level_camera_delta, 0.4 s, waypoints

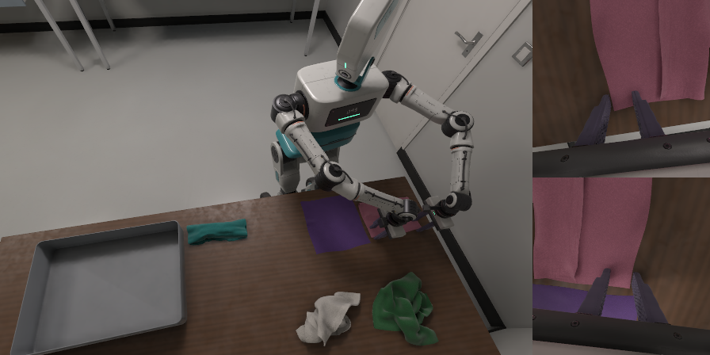R 546 1075 381, -1 100 3, 19 3 -98, 38. L 751 1075 420, -1 100 3, -19 -3 98, 38. Base. Camera 1888, 5 86 51, 100 -6 0

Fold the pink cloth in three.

R500502500500500500500 L500503500500500500503 B500500500
